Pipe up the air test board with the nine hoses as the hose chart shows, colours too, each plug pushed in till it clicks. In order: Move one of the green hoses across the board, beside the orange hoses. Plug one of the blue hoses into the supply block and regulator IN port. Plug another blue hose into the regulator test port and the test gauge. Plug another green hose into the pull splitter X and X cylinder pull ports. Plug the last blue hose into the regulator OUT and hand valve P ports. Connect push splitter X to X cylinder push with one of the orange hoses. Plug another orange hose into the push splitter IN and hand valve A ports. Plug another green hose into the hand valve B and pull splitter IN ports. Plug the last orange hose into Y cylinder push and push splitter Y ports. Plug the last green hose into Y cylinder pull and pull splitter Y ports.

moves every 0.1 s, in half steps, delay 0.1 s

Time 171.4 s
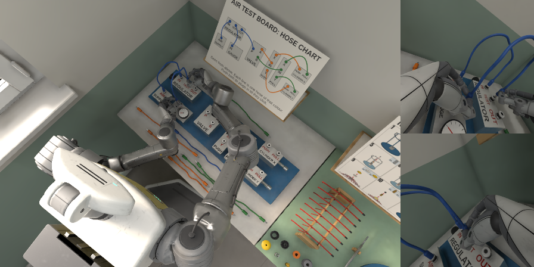C571 R463804420414549510513502599000t518542622i518565624m507549568r489546560e520742313 L449808395553545571582493443001t517463622i519439622m507452568r489453560e367794308

R500508498 L498508498t499494498
R500506498t500506498 Lt499494498
Rt500507497i501493497 L500504498t499493498i501506497
Rt501509496i502492496 Lt500492498i502507497
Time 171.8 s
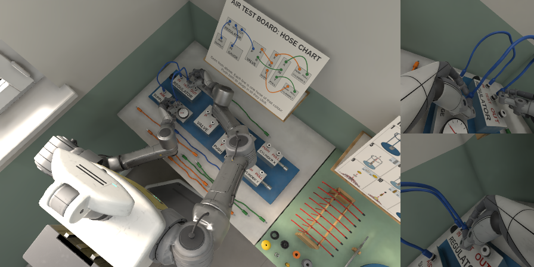C571 R463806420413549510513502599000t518542622i518565624m507549568r489546560e518743313 L449810395553545572582494443001t517463622i519440622m507452568r489453560e367793309

Rt501510496i502490496 Lt500491497i502509496
Rt501512495i502489495 Lt500489496i502510495
Rt501514494i502488494 Lt500487495i501511494
Rt501513495i502489495 Lt500487495
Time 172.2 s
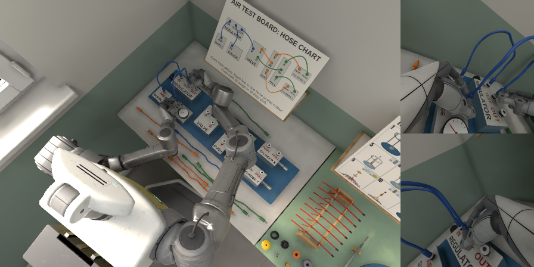C571 R463806420413549510513502599000t518541622i519564623m507549568r489546560e518743313 L449810395553545571582493443001t517463622i520440622m507452568r489453560e367793308

Rt501506498i501494498 Lt500494498i501506497
Rt500499500i499500500 L500500500500498500500t500500499i501500500
Ri500501500 Lt500501500
Rt500499500 L500498498502500500500t500501500i500499500
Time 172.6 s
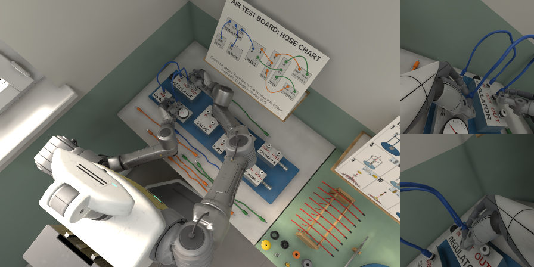C571 R463806420414549510513502599000t518541622i519565623m507549568r489546560e518743313 L449810395553545572582493443001t517463622i520440622m507452568r489453560e367793308

R496496499498500498500t500499500i500501500 L502496500497502504500t500501500i500498500
R492492500495500493500t500498500i500502500 L504490503490502508500t500502500i500498500
R492492500493500493500t499496500i499505500 L504488503490502508500t499504500i500496500
Ri500503500
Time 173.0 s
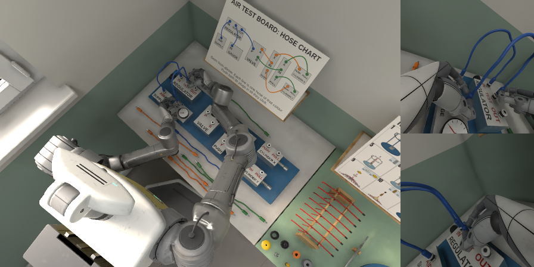C571 R462806420414550510513503599002t518539623i519566623m507549568r489546560e518741314 L449810396552547571582494443004t517465622i520438622m507452568r489453560e368793309

Rt500497500i500501500m500500501r500499501 Lt500501500m500501502r500501502
Rt500497500i500499500m500499506r500498505 Lt500499500i499498501m500501506r500502506
Rt500501500i499500500m500498511r500498509 Lt500499500i498498501m500501510r500502508
Rt501505500i500497500m500499510r500498510 Lt501497500i499502501m499500510r500502509
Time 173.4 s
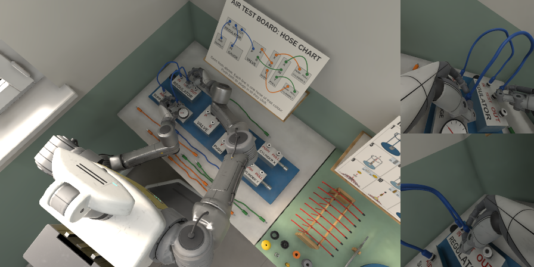C571 R461806420415553508513505599007t517535622i519569623m507548570r489545562e518740315 L450809396551551569582494443008t517467622i520434623m507453570r489454563e369794309

R500498498500498498500i500495500 L500498498500498500500t501495500i500504500
Rt501506500 Li501505500
R501496496500500500500t500501500i500495500 L500498498500500500500t501495500i501505500m500500501
Rt501506498i501495498r500500499 Lt500499500i500501500
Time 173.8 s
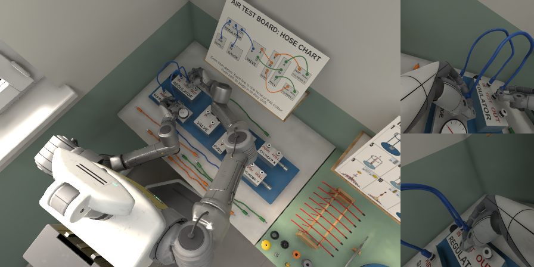C571 R462806421416553508512505599001t518539623i518566624m507547579r489543572e518739315 L450809396551551569582494444003t517463622i519436624m506453580r489456571e369794309

R499498496t502517493i503485492m500500498r500500497 Lt501489496i502510494m500500498r500500498
R498504498t503527487i505476485m500500496 L500504498t502479490i504520487m500500496r500500497
R498510498t503528485i505475483r500500497 L500510498t503472486i505525483r500500497
R501516496t503528485i505475484m500500497r500500497 L498516498t503474487m500500497r500500497
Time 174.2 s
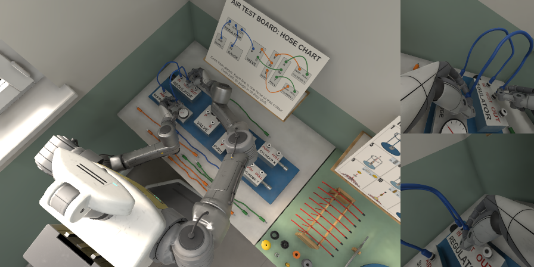C571 R461806420416553508513505599000t518541622i519564623m507547577r489543569e518740315 L450810396551551569582494443000t518461622i519438623m507453578r489456570e369794309

R502520498t504528485m500500497r500500497 L498520500t503474488i505523486m500500497r500500497
R502520498t503528486i504476486m500500497r500500497 L498520500t503474488m500500497r500500497
R500516500t503528486m500500497r500501497 L498518500t503473488m500500497r500500497
Rt503528486m500500497r500501497 L498512500t503473488m500500497r500499497
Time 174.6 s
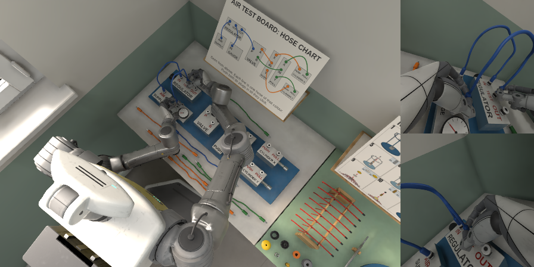C571 R461808420415553508512505599000t518540622i520563622m507547573r489543565e515741315 L450812396551551569582494443000t518461621i520439622m507453574r489456566e369793309

Rt503529486m500500497r500501497 Lt503473488m500500497r500499497
R500508498t503529486m500500497r500501498 L498508500t503474488m500500497r500499497
R500502498t504529486m500501498r500501498 L498502500t503474488m500499497
R500500498t504529486m500501498r500501499 L498500500t503473488r500499498
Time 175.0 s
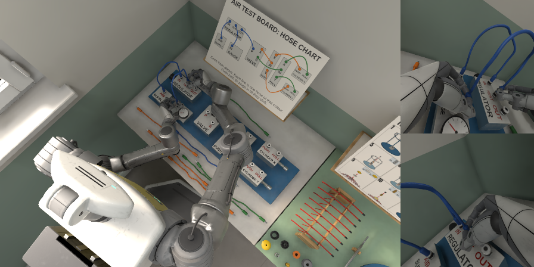C571 R461808420415553508513505599000t518540622i520563622m507547569r489544562e514741315 L450812396551551569582494443000t518461621i520439622m507453570r489455562e369794309

Rt504529486m500501499r500502499 Lt503473488m500499499r499498499
R500500498t504529486 Lt503473487
Rt504529485 Lt503473487
Rt503527486i504477486 Lt503475488i505522487
R500500500500502500500t502514495i502488495 Lt501487496i502511495
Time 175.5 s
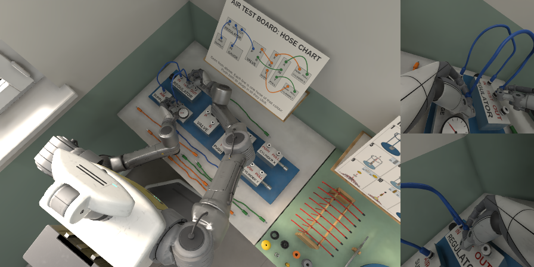C571 R462808420416553508513505599000t518541622i520563623m507548568r489547560e516741315 L450811396551551569582494443000t518461621i519439622m507452568r488453560e369794308

Rt500499500i500499500 L498500500500502500500t500500501i500501500
Ri500501500 Lt500501500i500499500
R498500498500498500500 L498502500500498500500
R498500498t500501500i500501500 Lt500500499
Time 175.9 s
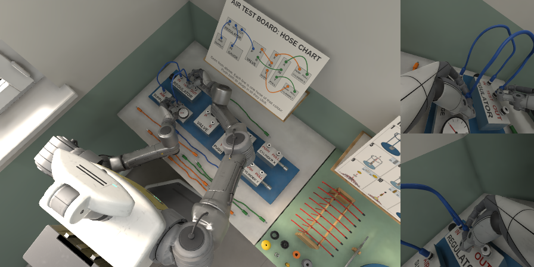C571 R462808420416553509513505599002t518538622i520564623m507548568r489547560e516741315 L450811396552551568582494442002t517463622i519438623m507452568r488453560e369794309

Rt500499500i500501500 Lt500500499i500499500
R511494494500502498500t499495500i499506500m500500501r500499501 L494494487501504504500t499504500i499494500m500500501r500501501
R531488488503504494500t498490499i498509500m500499506r500498505 L486486469500508510500t498509500i498488500m500501506r500502505e474498495
R553482478506506489500t498488499i498511500r500497507 L484476456499512516500t498513501i498487501m500502508r501503507e469496494
